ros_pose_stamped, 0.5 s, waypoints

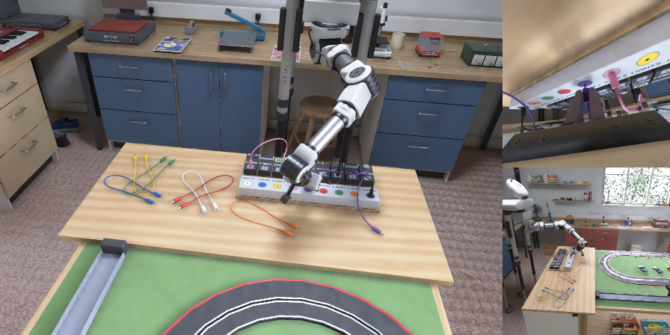R 711 -11 78, -66 22 -72, -31 -95 0, 12. Base. Camera 1771 -43 890, -80 -12 -58, -17 99 2
pose: {position: {x: 0.7111, y: -0.0109, z: 0.0780}, orientation: {x: -0.916, y: 0.147, z: 0.369, w: 0.059}}
gripper: {position: 0.0117}
base: {forward: 0.0000, left: 0.0000, turn_left: 0.000}

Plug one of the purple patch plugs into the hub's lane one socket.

pose: {position: {x: 0.7114, y: -0.0112, z: 0.0730}, orientation: {x: -0.916, y: 0.147, z: 0.369, w: 0.059}}
gripper: {position: 0.0005}
base: {forward: 0.0000, left: 0.0001, turn_left: 0.000}
